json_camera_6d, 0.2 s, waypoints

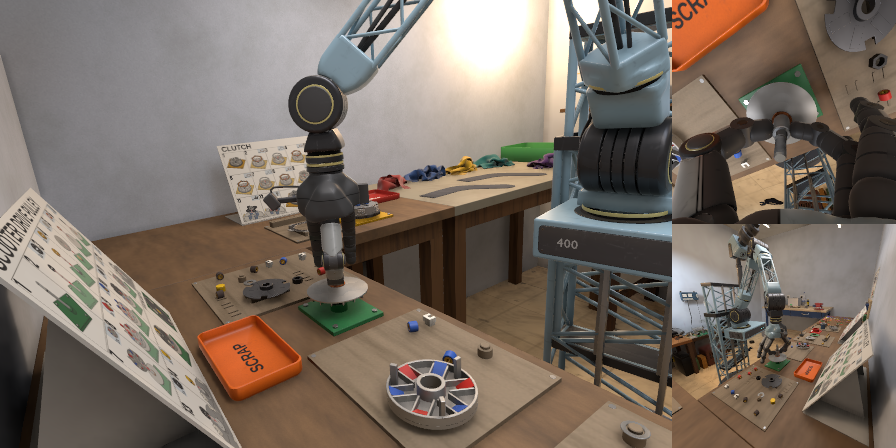R -1 86 676, 9 96 26, -2 -26 97, 16, tips 0 -24 157, 30 94 177, 0 16 160, -30 94 176. Base. Camera 321, -9 -96 -26
{"arm": {"position": [-0.001, 0.086, 0.676], "rotation": [-0.996, 0.090, 0.005, -0.018, -0.257, 0.966], "gripper": 0.016, "thumb": [0.000, -0.024, 0.157], "index": [0.030, 0.094, 0.177], "middle": [0.000, 0.016, 0.160], "ring": [-0.030, 0.094, 0.176]}, "base": [0.000, 0.000, 0.000]}

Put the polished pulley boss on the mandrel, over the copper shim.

{"arm": {"position": [-0.001, 0.086, 0.676], "rotation": [-0.996, 0.088, 0.004, -0.019, -0.255, 0.967], "gripper": 0.002, "thumb": [0.000, -0.022, 0.157], "index": [0.030, 0.094, 0.177], "middle": [0.000, 0.012, 0.158], "ring": [-0.030, 0.094, 0.176]}, "base": [0.000, 0.000, 0.000]}
